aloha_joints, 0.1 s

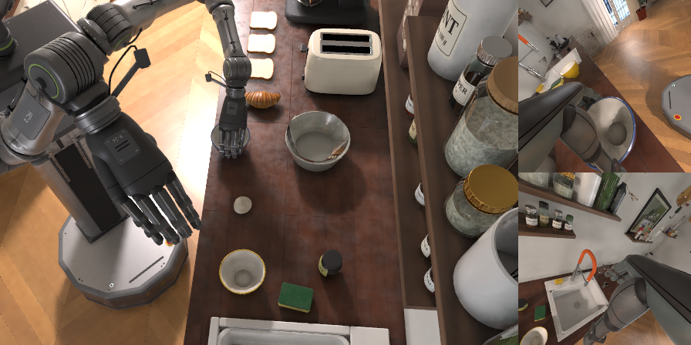R joints 119 8 33 13 -107 33, 754 38 766, 9 11 -99, 99 -10 8, 114, tips 18 -13 147, 25 124 148, 5 125 149, -15 125 145, -33 123 122. L joints -29 73 127 81 -44 -33, 325 455 66, 0 0 -100, -64 77 0, 114, tips 18 21 143, 25 -131 145, 5 -132 146, -15 -132 141, -33 -126 121. Torso joints 893. Camera 1125 -89 1449, -39 33 -86, 66 75 -1
[-0.504, 1.267, 2.215, 1.417, -0.761, -0.576, 1.00, 0.018, 0.021, 0.143, 0.025, -0.131, 0.145, 0.005, -0.132, 0.146, -0.015, -0.132, 0.141, -0.033, -0.126, 0.121, 2.085, 0.142, 0.583, 0.220, -1.860, 0.579, 1.00, 0.018, -0.013, 0.147, 0.025, 0.124, 0.148, 0.005, 0.125, 0.149, -0.015, 0.125, 0.145, -0.033, 0.123, 0.122, 0.893]

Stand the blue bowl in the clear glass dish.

[-0.504, 1.267, 2.215, 1.418, -0.762, -0.577, 1.00, 0.018, 0.022, 0.143, 0.025, -0.120, 0.150, 0.005, -0.121, 0.150, -0.015, -0.121, 0.145, -0.033, -0.120, 0.124, 2.086, 0.142, 0.580, 0.221, -1.859, 0.579, 1.00, 0.018, -0.013, 0.147, 0.025, 0.124, 0.148, 0.005, 0.125, 0.149, -0.015, 0.125, 0.145, -0.033, 0.123, 0.122, 0.893]
